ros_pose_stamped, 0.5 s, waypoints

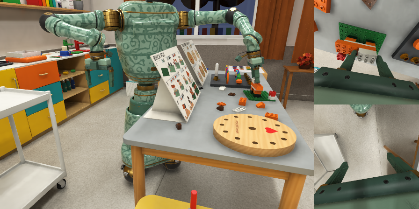R 334 -388 852, -1 0 -100, 68 74 0, 110. L 586 398 831, 13 17 -98, -80 60 0, 56. Base. Camera 1338 -593 1110, -83 43 -35, 46 89 -1
right_pose: {position: {x: 0.3341, y: -0.3877, z: 0.8516}, orientation: {x: -0.364, y: -0.932, z: 0.000, w: 0.004}}
right_gripper: {position: 0.1100}
left_pose: {position: {x: 0.5858, y: 0.3980, z: 0.8309}, orientation: {x: -0.442, y: 0.891, z: 0.048, w: 0.095}}
left_gripper: {position: 0.0563}
base: {forward: 0.0000, left: 0.0000, turn_left: 0.000}

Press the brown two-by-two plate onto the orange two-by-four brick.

right_pose: {position: {x: 0.3340, y: -0.3875, z: 0.8516}, orientation: {x: -0.364, y: -0.932, z: 0.000, w: 0.004}}
left_pose: {position: {x: 0.5803, y: 0.3886, z: 0.8687}, orientation: {x: -0.479, y: 0.872, z: 0.048, w: 0.083}}
base: {forward: -0.0001, left: 0.0001, turn_left: 0.000}
